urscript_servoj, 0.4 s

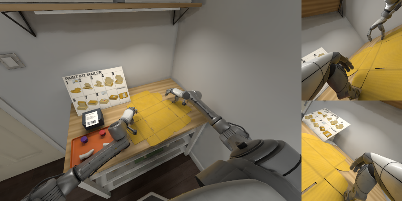R joints 13 45 -3 86 70 -35 -29, 694 -492 835, 44 14 -89, 84 30 46, 66, tips 12 8 133, 25 91 136, 6 91 135, -11 92 131. L joints 37 15 -66 89 -14 -41 62, 627 -142 834, 38 -28 -88, -71 52 -47, 63, tips 12 -12 134, 25 -90 136, 6 -91 135, -11 -92 131. Torso joints 752. Base. Camera 128 -39 1456, 66 -32 -68, -43 -90 0
servoj([0.2183, 0.7768, -0.0573, 1.4948, 1.2144, -0.6173, -0.4976]) # right
rq_move(93) # right
set_thumb([0.012, 0.008, 0.133]) # right
set_index([0.025, 0.091, 0.136]) # right
set_middle([0.006, 0.091, 0.135]) # right
set_ring([-0.011, 0.092, 0.131]) # right
servoj([0.6430, 0.2560, -1.1581, 1.5486, -0.2397, -0.7233, 1.0741]) # left
rq_move(101) # left
set_thumb([0.012, -0.012, 0.134]) # left
set_index([0.025, -0.090, 0.136]) # left
set_middle([0.006, -0.091, 0.135]) # left
set_ring([-0.011, -0.092, 0.131]) # left
set_torso([0.752])
set_base([0.000, 0.000, 0.0000])

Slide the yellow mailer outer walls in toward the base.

servoj([0.1424, 0.6708, -0.0489, 1.6530, 0.9376, -0.6230, -0.2784]) # right
rq_move(91) # right
set_thumb([0.012, 0.008, 0.134]) # right
set_index([0.025, 0.090, 0.136]) # right
set_middle([0.006, 0.090, 0.135]) # right
servoj([0.6266, 0.3698, -1.1403, 1.5982, -0.2038, -0.6610, 1.0658]) # left
rq_move(82) # left
set_thumb([0.011, -0.004, 0.134]) # left
set_ring([-0.011, -0.091, 0.131]) # left
set_base([0.000, 0.000, 0.0001])
